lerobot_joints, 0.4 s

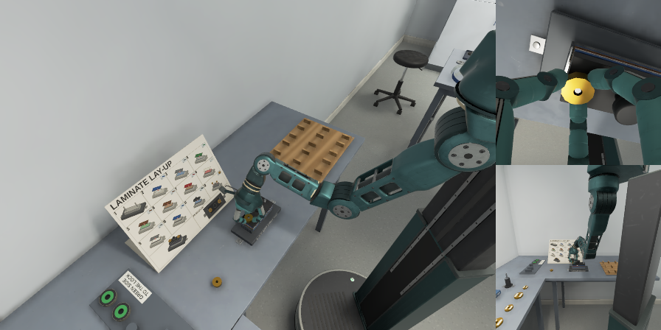R joints 30 23 83 36 -89 119, 507 -175 79, 0 0 -100, -81 -59 0, 24, tips 0 -20 151, 17 10 152, -18 10 151. Torso joints 841. Base. Camera 547 386 934, -5 -69 -72, -100 8 -1
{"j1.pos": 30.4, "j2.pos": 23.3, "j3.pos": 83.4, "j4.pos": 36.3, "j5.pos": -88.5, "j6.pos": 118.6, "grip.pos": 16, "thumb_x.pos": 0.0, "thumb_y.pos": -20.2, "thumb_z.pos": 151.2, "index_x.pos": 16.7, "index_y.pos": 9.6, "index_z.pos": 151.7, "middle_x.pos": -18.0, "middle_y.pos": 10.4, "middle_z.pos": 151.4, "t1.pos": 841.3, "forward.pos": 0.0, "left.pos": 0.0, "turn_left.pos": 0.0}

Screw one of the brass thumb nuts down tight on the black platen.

{"j1.pos": 29.4, "j2.pos": 20.7, "j3.pos": 87.8, "j4.pos": 31.5, "j5.pos": -82.9, "j6.pos": 130.0, "grip.pos": 6, "thumb_x.pos": 0.0, "thumb_y.pos": 3.1, "thumb_z.pos": 138.6, "index_x.pos": -13.4, "index_y.pos": -7.8, "index_z.pos": 130.0, "middle_x.pos": 12.5, "middle_y.pos": -6.9, "middle_z.pos": 130.3, "t1.pos": 841.4, "forward.pos": -0.2, "left.pos": 0.0, "turn_left.pos": 0.0}
